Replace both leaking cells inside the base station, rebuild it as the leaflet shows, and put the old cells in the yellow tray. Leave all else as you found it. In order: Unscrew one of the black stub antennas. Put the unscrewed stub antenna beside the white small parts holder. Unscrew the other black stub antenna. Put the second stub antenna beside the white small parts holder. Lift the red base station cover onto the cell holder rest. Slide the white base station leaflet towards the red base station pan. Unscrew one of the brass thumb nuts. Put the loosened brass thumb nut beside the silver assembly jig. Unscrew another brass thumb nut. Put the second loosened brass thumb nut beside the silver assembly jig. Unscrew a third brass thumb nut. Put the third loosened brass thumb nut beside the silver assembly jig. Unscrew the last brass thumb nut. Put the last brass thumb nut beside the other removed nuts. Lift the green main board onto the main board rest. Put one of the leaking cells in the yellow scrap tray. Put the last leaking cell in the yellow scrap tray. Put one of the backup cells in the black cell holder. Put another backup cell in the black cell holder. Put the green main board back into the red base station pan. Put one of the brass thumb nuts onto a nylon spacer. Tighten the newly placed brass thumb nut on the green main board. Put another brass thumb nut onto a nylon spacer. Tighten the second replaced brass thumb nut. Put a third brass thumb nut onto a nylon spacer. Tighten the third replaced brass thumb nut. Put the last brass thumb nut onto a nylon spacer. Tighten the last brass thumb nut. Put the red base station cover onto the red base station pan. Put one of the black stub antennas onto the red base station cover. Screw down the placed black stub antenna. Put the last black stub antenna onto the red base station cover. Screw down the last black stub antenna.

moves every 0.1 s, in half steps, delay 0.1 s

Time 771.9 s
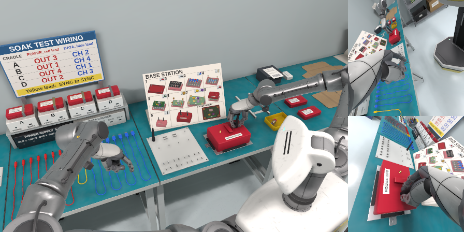C540 R573724505501600500403501524006t517538634i525563635m506557634r489547560e667633464 L443686401488599492420486441000t527415602i531381631m506456570r489459563e433620307

R498498494501562502500t500514495e529554498
R499500496501578502500t500515495e521562504
R499498496502594503500t499515495
R498498497504604502500t499514495
R496498498503612500500t499514495
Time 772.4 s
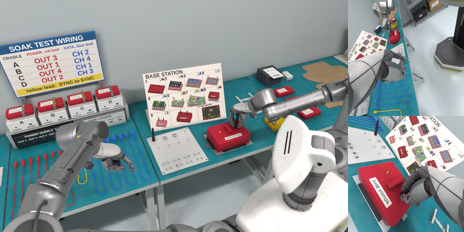C540 R573724505500600499440501580006t517538634i525562635m506558635r489547560e670645465 L443686401488599492420486441000t527415602i531381631m506456570r489459563e433620307

R497498500502614499500t499514495
R497498500502612499500t499515495
R498496497502594499500t499515495e412512543
R498496497500572497500t499515495i499492497m500499499e423496532
R499496498500542497500t499515495
